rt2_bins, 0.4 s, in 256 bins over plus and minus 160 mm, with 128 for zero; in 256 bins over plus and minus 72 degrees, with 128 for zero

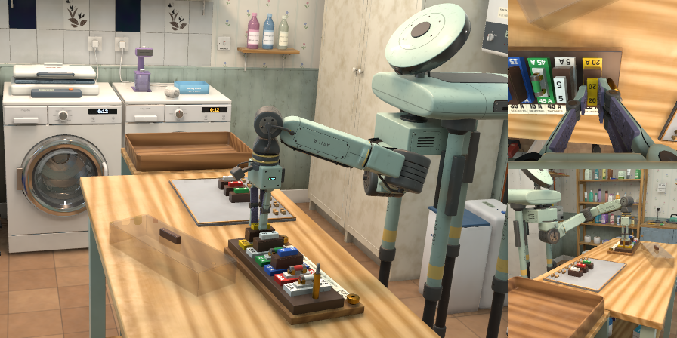R 687 242 106, 1 1 -100, 11 -99 -1, 15. Base. Camera 1213 1740 708, -30 -91 -28, -95 30 6

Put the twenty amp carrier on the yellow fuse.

0 128 128 123 128 127 128 238 128 128 128
